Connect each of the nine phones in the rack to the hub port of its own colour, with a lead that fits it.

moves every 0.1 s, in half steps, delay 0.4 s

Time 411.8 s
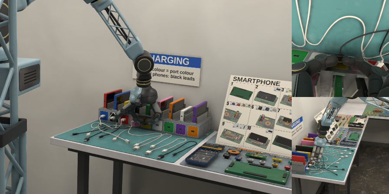C511 R507613675507598521405500532008t500483658i530626655m500514661r470626655e433461623

hold
hold
R501502506
hold
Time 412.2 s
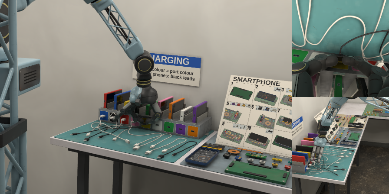C511 R507613675507598521405500531008t500483658i530626655m500514661r470627655e434461623

hold
R501500504r500504496
R501500504r500506494
hold
Rr500503497
hold
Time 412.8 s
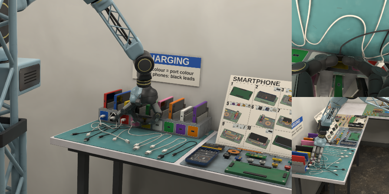C511 R507613676507597521405500531008t500483658i530626655m500514661r470627655e434461623

Rr500497503
hold
hold
hold
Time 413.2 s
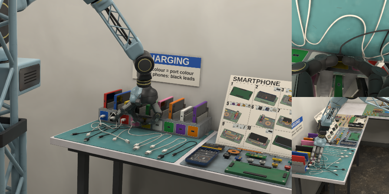C511 R507613676507598521405500532008t500483658i530626655m500514661r470632650e434461623

hold
R500500502
hold
R500500500
hold
hold
Re504498497
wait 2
R500500500
hold
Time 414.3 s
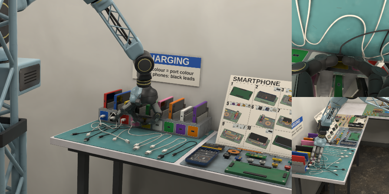C511 R507613676507597521405500531008t500483658i530626655m500514661r470630652e434461623

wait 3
R498500502
hold
hold
R500502502
hold
hold
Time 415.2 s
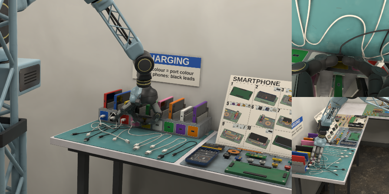C511 R507613676507597521405500532008t500482658i530626655m500514661r470630652e434461623

hold
R502502502
hold
R502500502
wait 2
R500498502
hold
